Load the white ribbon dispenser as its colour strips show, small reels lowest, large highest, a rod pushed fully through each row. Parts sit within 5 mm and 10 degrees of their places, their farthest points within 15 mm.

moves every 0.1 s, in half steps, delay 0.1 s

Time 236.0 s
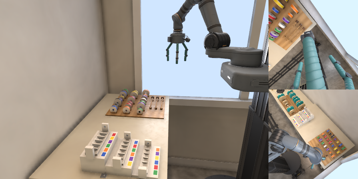C519 R576562585500600501520499598128e598458539

hold
R500504500
R500514500e500514500
R500530500e502532499
R500542500e500542500
R500550500e497544503
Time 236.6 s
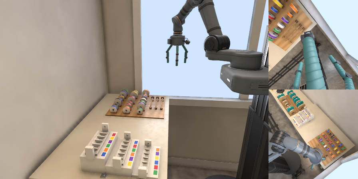C519 R576568585500600501520499598128e598464539

R500550500e497542503
R500544500e498540501
R500538500e500540500
R500538500e502540499
R500540500e500540500
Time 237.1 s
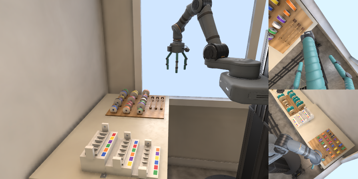C519 R576581585500600501520499598128e598475539

R500538500e500540500
R500540500e500540500
R500540500e500540500
R500536500e501538497
R500524500e504536494
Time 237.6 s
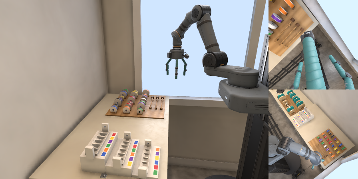C519 R576591585500600501520500598128e598484540

R500512500
hold
R500500500
hold
hold
R478504501502496499460
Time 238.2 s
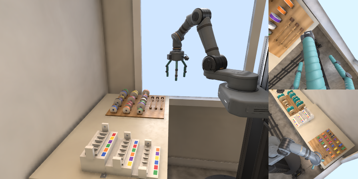C519 R576593585500600501520499598128e598489539

R456508504506492499460
R431512506512486497460
R415514506516482497460
R408514504521478498467
R409514506523476497500
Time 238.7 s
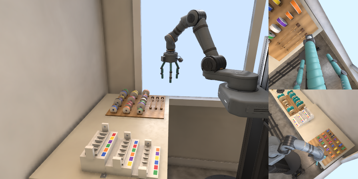C519 R562595586501600508510492599105e589491538

R412512507523474497500
R415512506523472499500
R422512505523474499500
R424510504523474499500
R424510504523474497500
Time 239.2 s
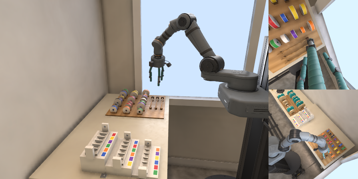C519 R537599588500595530484470594081e572497531

R424510504523474497500
R423510507523474499500
R423512507523474499500
R422512505523474497500
R417512505523474497500
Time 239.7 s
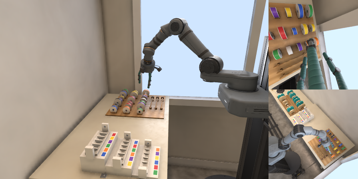C519 R516602590493587548461453579081e559504526

R412514507523474497500
R408516509523474499500
R411518510521478498500
R417518509517482499500
R434518513511488500500
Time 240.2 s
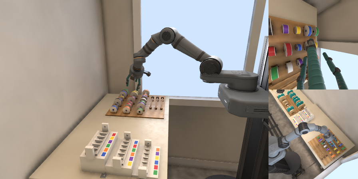C519 R494606591484578561444442560081e548515523

R450518515507492501500
R470514515
R483512512
hold
R498502505500500500500
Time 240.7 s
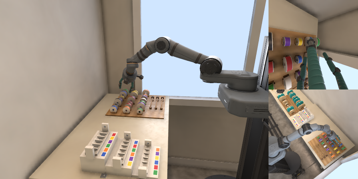C519 R482611594481574564441439553081e542527524

hold
hold
hold
hold
R494518516
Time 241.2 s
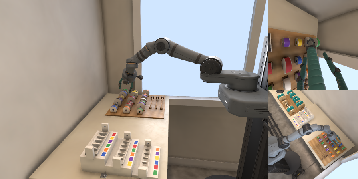C519 R482611595481574564441439553081e542527524

R487538532
R485548541
R484546539499498503500
R487536532
R491526524
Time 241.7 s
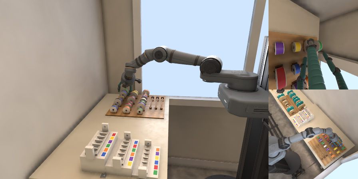C519 R479621604480575563441439553081e540542531

R492520517
R497514512
hold
R498500501
hold
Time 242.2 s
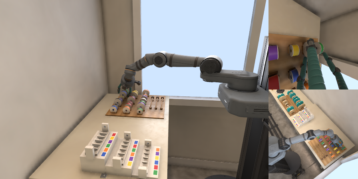C519 R478624607480575563441439553081e540548532

R498502501500500500484
hold
hold
hold
hold
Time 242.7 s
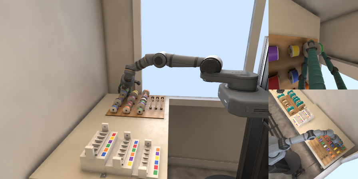C519 R477624607479574564441439553069e540549532

hold
R500500500500500500495
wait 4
R501480502
R502458499
R502440488
R501434476499502498500
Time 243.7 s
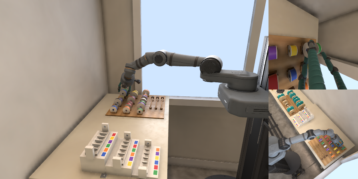C519 R477619607479574564441439553069e541541532

R499436446
R498446418500500496500
R499458400499500494500
R500468393499502494500
R500474393499502494500
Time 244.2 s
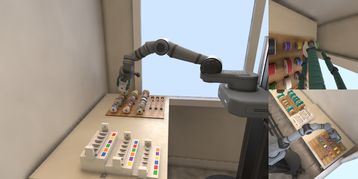C519 R477604588481575563439440553069e540524517

R499478392499502494500
R498478390499500494500
R497478390499500492500
R497476392499500492500
R497476392499502494500
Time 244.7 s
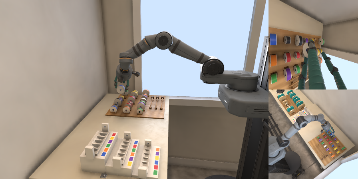C519 R476597558486577563436444553069e539517499

R497478392499502494500
R497476392498500494500
R497478392498500494500
R499478396499500494500
R498482399
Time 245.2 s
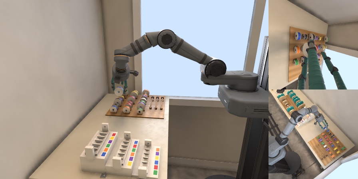C519 R475591529490578561434448555069e538515481

R497486408500502496500
R498490425
R498494440499500498500
R500496459
R500498474
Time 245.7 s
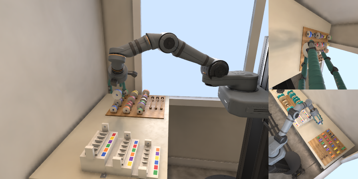C519 R474588508492579561433450555069e537519469

R501500487
hold
hold
hold
B500502500
B500509500
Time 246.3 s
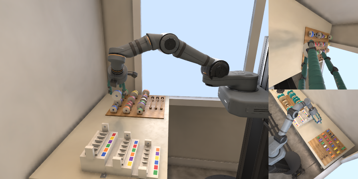C519 R474588505492579561433451555069e537519468

B500519500
B500530500
B500540500
B500548500
B499554500
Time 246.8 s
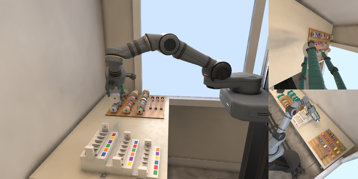C519 R472588494492579561433451555069e535519456

R499500498 B499560500
B500564499
B500567499
B500567500
B500567500
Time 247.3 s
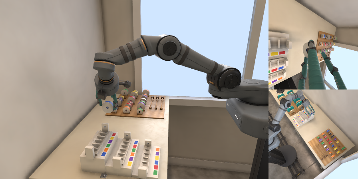C519 R465588457492579561433451555069e527519416

B499565500
B499561500
B500556500
B500549500
B500542500
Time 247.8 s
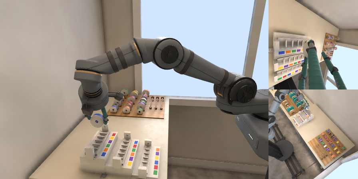C519 R458588424492578561433450555069e521519384

B500533500
B499523500
B500513500
hold
hold
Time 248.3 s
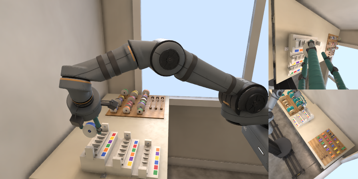C519 R456587411492578562433450555069e519519373

hold
hold
hold
hold
hold
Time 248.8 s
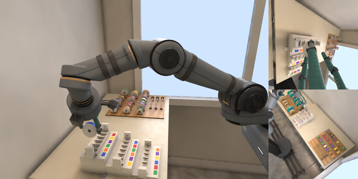C519 R456588411492579561433450555069e519519374

hold
hold
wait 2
R498522501
R494544502
R495554504
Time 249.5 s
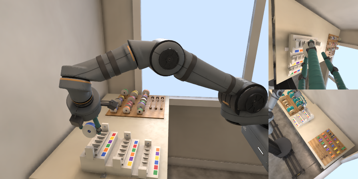C519 R456591411492579561433451555069e518521374

R498552501
R500538500
R500524500
R500512500
hold
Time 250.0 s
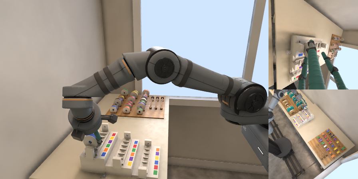C519 R455601412492579561433450555069e516525374

R500500500500498500500
hold
hold
hold
R499504498
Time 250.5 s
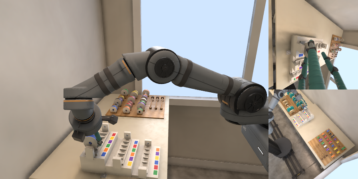C519 R455602412492579561432450554069e516524374

R499508498
R499510498
R500510500
R500512500
R500514500
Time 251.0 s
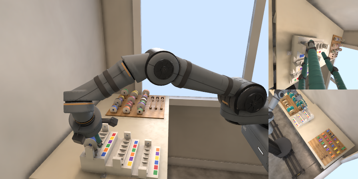C519 R455604412492579561432450554069e516526374

R500518500
R500518500
R500512500
hold
hold
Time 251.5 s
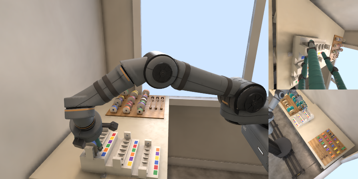C519 R455608412492578561432450554069e515527374

R502500499500500500510
hold
hold
hold
R499496498
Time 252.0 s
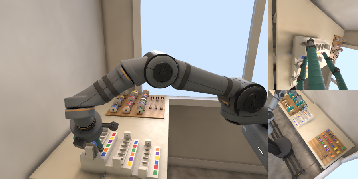C519 R455608411491578561432450554079e515527374

R502480488
R505464481
R510458493
R517464519498500501500
R528480560494500501500
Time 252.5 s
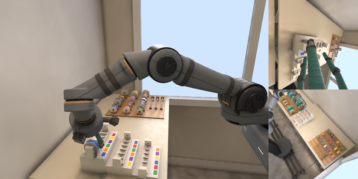C519 R457600411491579561432450554079e518520374

R542496588490498502500
R548506601486498502500
R549510599484496503503
R547512600484496503500
R546512598481496502500
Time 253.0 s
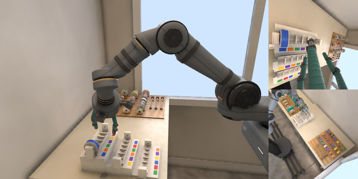C519 R470601436487585551432455558082e528505396

R547512600481496502500
R546512598479496502500
R546512598479496502500
R546512598479496502500
R546514598478496505500
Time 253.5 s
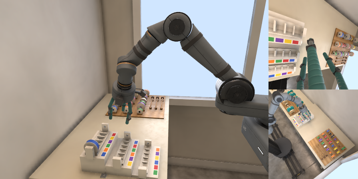C519 R483604463483593534430464562082e539501421

R546512598478494505500
R546512598480494504500
R544514597480496504500
R543514595482496503500
R545514594484494503500
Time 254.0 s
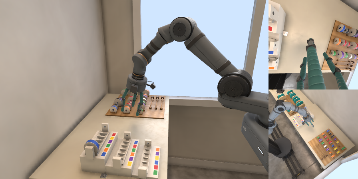C519 R495608490478596516429473565082e551505447

R543512590486494504500
R539512586488496503500
R533512573490498502500
R526510556
R518506538498500501500
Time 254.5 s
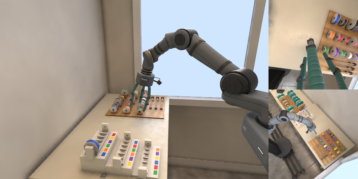C519 R505611509476597505428479566082e557514464

R513504525
R506502515
hold
hold
hold
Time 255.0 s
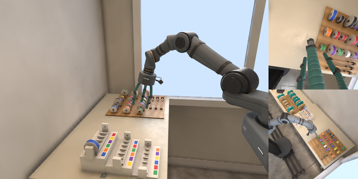C519 R508611514476597504428479566082e559518468

hold
B500499500
B500495500
B500486500
B500476500
B500466500
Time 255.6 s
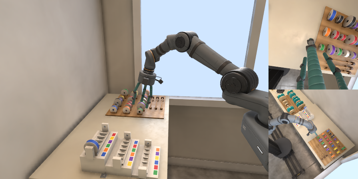C519 R508611517476597505428479566082e560518473

B500457500
B500449501
B500443501
B501439500
B501435500
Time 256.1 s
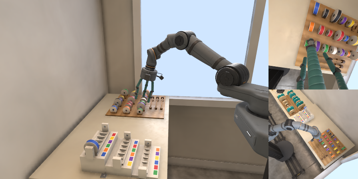C519 R513611544476597505428479566082e565518501

B500433501
B500432501
B500433500
B500435500
B500439500
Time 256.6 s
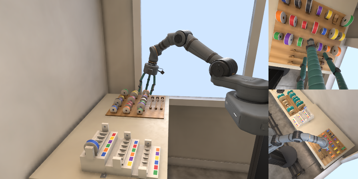C519 R520611580476597504427479566082e572518537

B500444500
B501451501
B501458501
B499467500
B499476500
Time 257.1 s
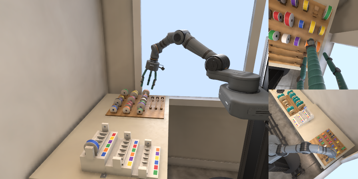C519 R524612607476597504427479565082e577518562

B501486500
hold
hold
hold
hold
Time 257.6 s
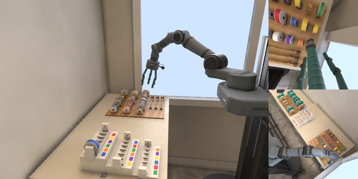C519 R525611611476597504427479565082e577518565

hold
hold
hold
hold
hold
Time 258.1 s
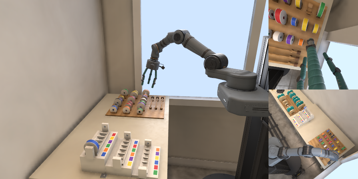C519 R526611611476597505427479565082e577518565

hold
R503512512
R503524523
R495544519
R486556508
R486552502
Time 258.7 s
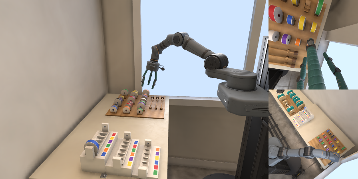C519 R525618615476597504427479565082e575526569

R490540502
R494526502503500501500
R496516502
R497508499
hold
